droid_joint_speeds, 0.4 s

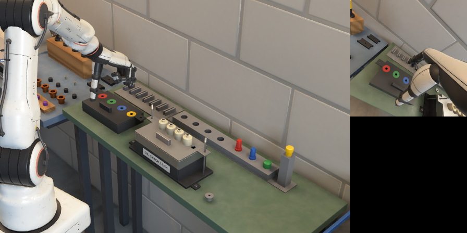R joints -26 16 110 -53 36 61, 638 209 116, 0 0 -100, 98 -19 0, 136, tips 21 -12 176, 34 145 178, 9 145 178, -14 57 94, -30 55 85. Torso joints 505. Base. Camera -577 -896 1059, 69 47 -54, 57 -82 2

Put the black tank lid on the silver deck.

[0.00, 0.16, 0.06, -0.26, -0.17, 0.39, 0.01, 0.000, 0.000, 0.000, 0.000, 0.000, 0.000, 0.000, 0.000, 0.000, 0.000, 0.000, 0.000, 0.000, 0.000, 0.000, 0.000, 0.000, 0.000, 0.000]
